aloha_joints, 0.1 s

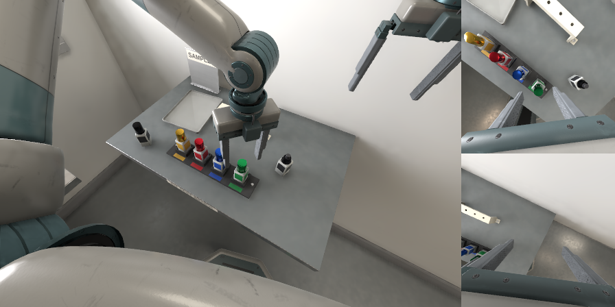R joints 120 42 -103 101 -67 93 -124, 584 -243 268, 0 0 -100, 0 -100 0, 128. L joints 120 20 -113 132 105 -63 133, 404 55 127, 0 0 -100, 52 -86 0, 78. Torso joints 671. Base. Camera 127 17 536, 56 14 -81, 25 -97 0
[2.099, 0.353, -1.981, 2.305, 1.826, -1.101, 2.329, 0.61, 2.091, 0.738, -1.803, 1.755, -1.177, 1.627, -2.157, 1.00, 0.671, 0.000, 0.000, 0.000]

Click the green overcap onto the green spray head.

[2.205, 0.395, -1.894, 2.294, 2.000, -1.170, 2.255, 0.62, 2.091, 0.738, -1.803, 1.756, -1.178, 1.626, -2.156, 1.00, 0.671, 0.000, 0.000, 0.000]
